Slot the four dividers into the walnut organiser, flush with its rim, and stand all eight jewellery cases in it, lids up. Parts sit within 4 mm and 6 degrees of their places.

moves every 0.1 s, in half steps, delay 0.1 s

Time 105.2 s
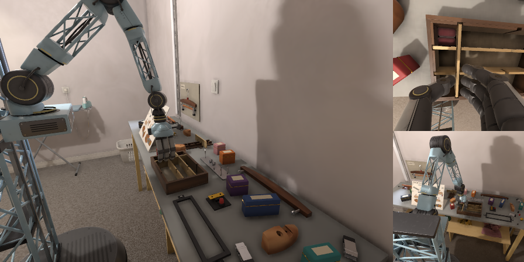C518 R454599463507599491542489410011t500481676i530516678m500516678r470516678e407421476

R509452514500488500500t500495500i500505500m500506500r500505500
R519456527500476500500
R531466544500466500500
R540476558500460502500e494496499
R556486580500452502500i500501500r500501500e509510506
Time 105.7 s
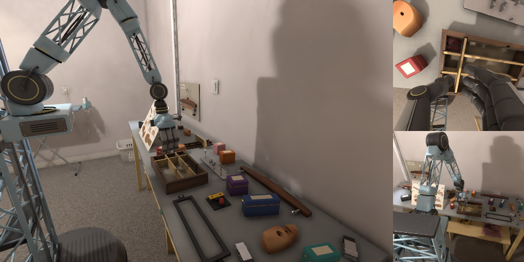C518 R459588470509599492559489420021t500477676i530521678m500521678r470521678e401416475

R568496597500442500500e522522513
R576500609498438500500e529530515
R576502611498436500500e536536512
R576502611500434500500e539540509
R574504611500432500500e542544505
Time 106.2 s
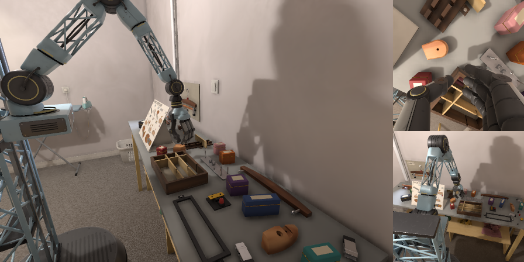C518 R478587498511599496593489464022t500477676i530521678m500522678r470521678e409424479

R572504608500434498500
R571506604500436498500
R565508594502442500500
R560512581502450500500
R547514564500460498500
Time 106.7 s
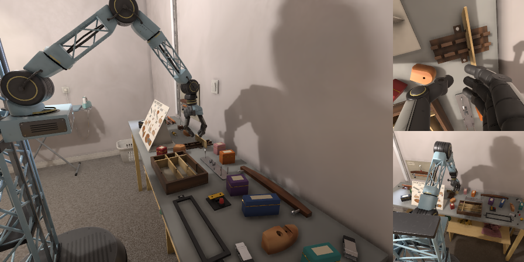C518 R496588526511599502597489521022t500477676i530521678m500522678r470521678e421439481

R532514548500470498500
R520510531502482498500
R513506513502490498500
R505502505
hold
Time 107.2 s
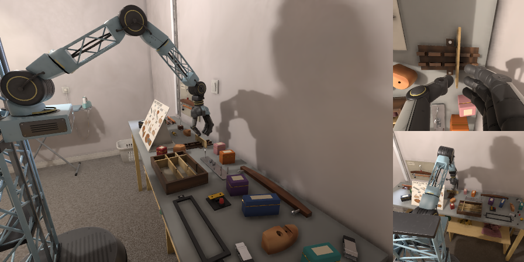C518 R503591535511599505590488541022t500477676i530521678m500522678r470521678e425445482

hold
hold
R500514500
R500528502
R500540502
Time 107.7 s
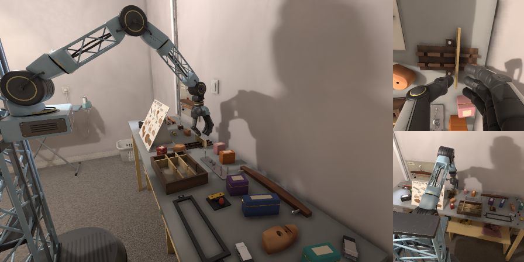C518 R503593536511599505591488541022t500477676i530521678m500522678r470521678e426447482

R500540500t500502500i500499500m500497500r500499500
R500536498t500505500i500495500m500494500r500496500
R502528498t500505500
R500514500t500505500i500495500m500494499r500496500
Rt500505500i500495500m500494499r500496500
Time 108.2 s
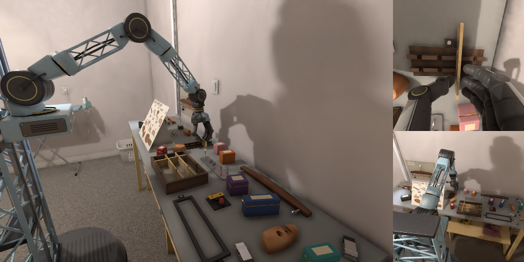C518 R503602536511599505591488541013t500481676i530517678m500516678r470518678e429452484

Rt500505500i500495500m500494500r500496500
Rt500505500i500495500r500496500
Rt500505500i500495500m500499500r500496500
Rt500500499i500495500m500500499r500496500
R500496500t500499499i500500499r500495500
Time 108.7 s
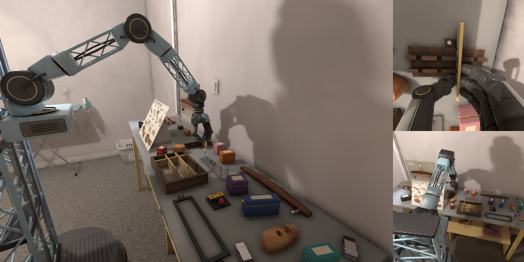C518 R503602536511599505591488541003t500486677i530512679m500512679r470513678e429452484

R500490500t500507497i500497498m500496498r500499499
R500480500t500517494i500493497m500492498r500496498
R500470498t500524489i500488496m500488496r500492496
R500464498t500524488i500487495m500486495r500488495
R500462500500502500500m500486494
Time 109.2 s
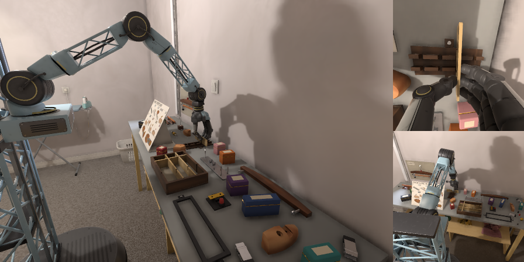C518 R503597536511599505591488541000t500488676i530510678m500511678r470512678e427448483

R500468502
R500476502
R500488500
hold
R500500500
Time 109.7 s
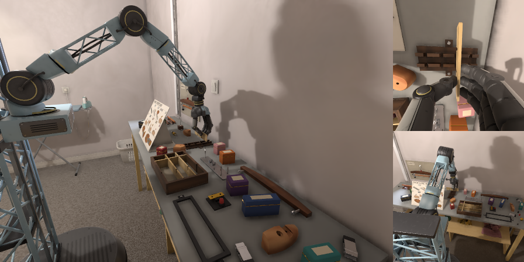C518 R503591536511599505591488540000t500488676i530510678m500511678r470512678e425445482

hold
R498496498
R495486493500506500500
R493474484500512500500
R491466477498516500500
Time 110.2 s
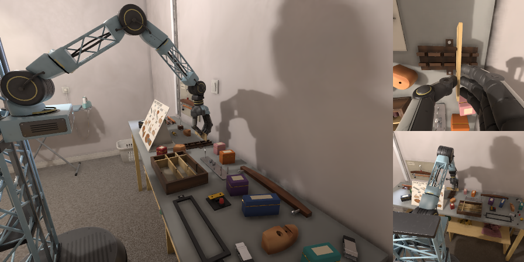C518 R502589534511599504593488536000t500488676i530510678m500511678r470512678e423443482

R489464469498520500500
R484468462498522500500
R480470451498526500500e475460484
R473476430498534500500
R465480408498540502500
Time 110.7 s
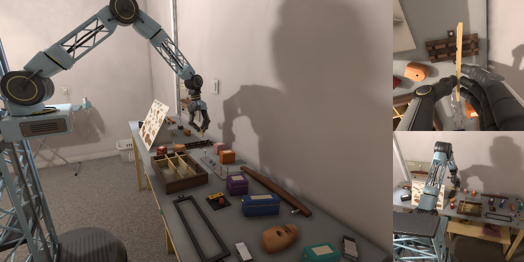C518 R498580522513599500598488513000t500488676i530510678m500511678r470512678e416432479

R457488390498546502500
R455498379498550502500
R455504373496552501500
R455504369496552501500
R457500370496552501500
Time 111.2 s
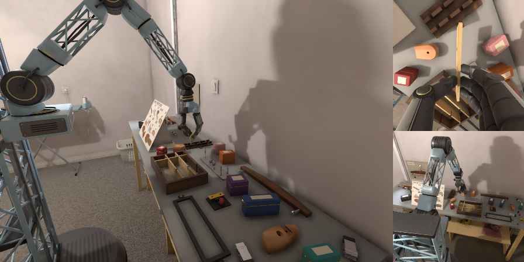C518 R486580489510599493594488468000t500488676i530510678m500511678r470512678e408422473

R459496370497552503500t500522489i500488495m500485494
R461494372497552503500
R461492372497552503500
R462496379495552503500
R466504388497548503500
